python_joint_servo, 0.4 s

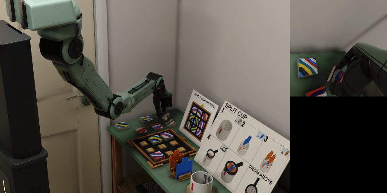R joints -20 31 62 5 -56 -17, 733 261 859, 5 -8 -100, 83 55 0, 28, tips 19 23 148, 20 88 150, 8 54 75, -13 51 67. Torso joints 723. Camera -564 -1308 1962, 54 71 -44, 80 -60 1
arm.servo_j([-0.343, 0.539, 1.086, 0.082, -0.979, -0.299])
arm.gripper.move(0.028)
arm.move_thumb(0.019, 0.023, 0.148)
arm.move_index(0.020, 0.088, 0.150)
arm.move_middle(0.008, 0.054, 0.075)
arm.move_ring(-0.013, 0.051, 0.067)
torso.move(0.723)

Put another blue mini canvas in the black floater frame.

arm.servo_j([-0.390, 0.461, 1.227, -0.295, -1.106, 0.326])
arm.gripper.move(0.013)
arm.move_thumb(0.020, 0.033, 0.147)
arm.move_index(0.021, 0.079, 0.148)
arm.move_middle(0.008, 0.053, 0.076)
arm.move_ring(-0.013, 0.051, 0.068)
